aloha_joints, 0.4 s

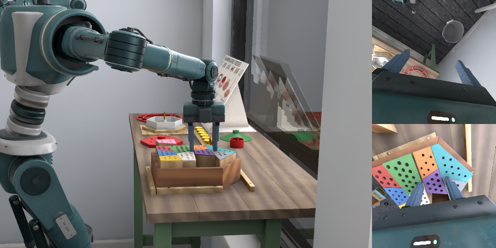R joints 71 93 -85 118 -95 75 -38, 334 -428 936, 3 2 -100, 89 -45 2, 53. L joints 39 108 -31 112 106 -94 12, 305 484 1105, 0 0 -100, 0 100 0, 110. Torso joints 436. Base. Camera -463 -1706 1305, 49 85 -20, 87 -50 1
[0.687, 1.885, -0.541, 1.953, 1.859, -1.635, 0.209, 1.00, 1.237, 1.620, -1.476, 2.053, -1.664, 1.317, -0.664, 0.48, 0.436, 0.000, 0.000, 0.000]

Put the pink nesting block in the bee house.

[0.686, 1.884, -0.541, 1.952, 1.858, -1.635, 0.209, 1.00, 1.257, 1.599, -1.438, 2.126, -1.662, 1.386, -0.587, 0.69, 0.436, 0.000, 0.000, 0.000]
